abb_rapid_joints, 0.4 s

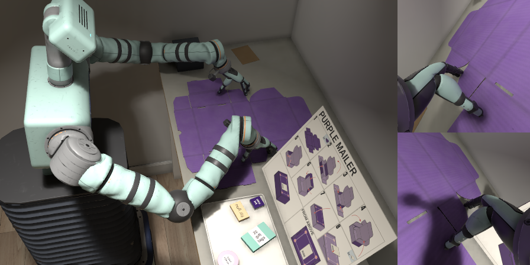R joints 58 27 -27 86 63 -102 61, 625 -124 865, -9 -1 -100, 98 18 -9, 81, tips 13 -10 103, 18 90 104, 2 97 103. L joints 55 37 -27 88 69 -99 57, 624 192 865, -9 2 -100, -98 17 9, 81, tips 13 11 103, 18 -91 103, 3 -94 104. Torso joints 206. Base. Camera 269 -921 1956, 13 65 -75, 98 -20 0
T_ROB_R: MoveAbsJ [57.6,27.4,-27.3,85.5,63.5,-102.4,60.6], vmax, fine, tool0;
T_ROB_R: g_MoveTo 80.6;
T_ROB_R: Set_thumb [12.7,-10.5,103.3];
T_ROB_R: Set_index [17.8,89.5,104.1];
T_ROB_R: Set_middle [2.2,97.3,103.5];
T_ROB_L: MoveAbsJ [54.9,37.0,-26.8,88.2,68.6,-98.6,56.9], vmax, fine, tool0;
T_ROB_L: g_MoveTo 80.6;
T_ROB_L: Set_thumb [12.7,10.5,103.2];
T_ROB_L: Set_index [18.1,-91.1,103.5];
T_ROB_L: Set_middle [3.2,-93.6,103.8];
Set_torso [206.3];
Set_base [0.0,0.0,0.0];

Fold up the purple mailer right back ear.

T_ROB_R: MoveAbsJ [58.1,27.0,-27.4,83.6,63.9,-102.3,60.0], vmax, fine, tool0;
T_ROB_R: Set_thumb [12.6,-10.3,103.3];
T_ROB_R: Set_index [17.8,89.0,104.3];
T_ROB_R: Set_middle [3.2,85.2,106.1];
T_ROB_L: MoveAbsJ [55.3,36.6,-27.1,86.1,69.2,-98.4,55.8], vmax, fine, tool0;
T_ROB_L: Set_thumb [12.7,10.3,103.3];
T_ROB_L: Set_index [18.4,-88.6,104.7];
T_ROB_L: Set_middle [4.9,-86.4,105.9];
Set_base [-93.9,-20.6,0.3];
